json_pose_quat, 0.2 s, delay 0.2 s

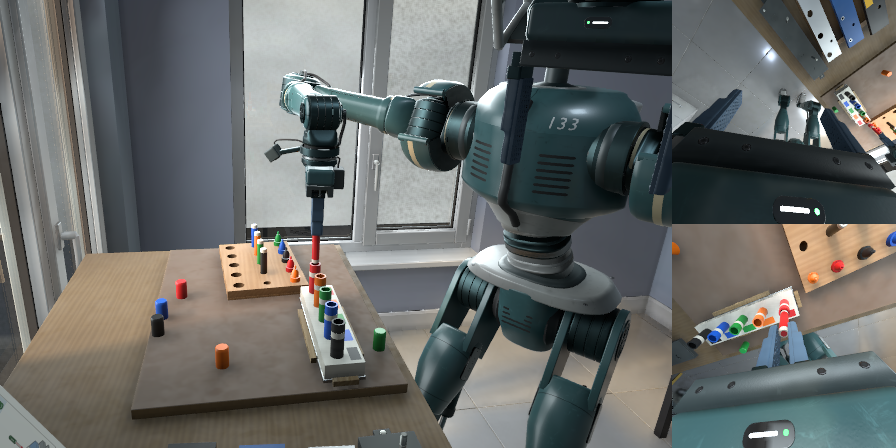R 324 -274 182, 1 0 -100, -66 -75 0, 13. L 508 225 423, 0 0 -100, 0 -100 0, 110. Base. Camera 950 371 509, -68 -65 -34, -70 71 4
{"right": {"position": [0.324, -0.274, 0.182], "rotation": [0.001, -0.936, 0.351, -0.004], "gripper": 0.013}, "left": {"position": [0.508, 0.225, 0.423], "rotation": [0.000, 1.000, 0.000, 0.000], "gripper": 0.110}, "base": [0.000, 0.000, 0.000]}

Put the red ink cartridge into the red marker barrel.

{"right": {"position": [0.324, -0.274, 0.156], "gripper": 0.009}}
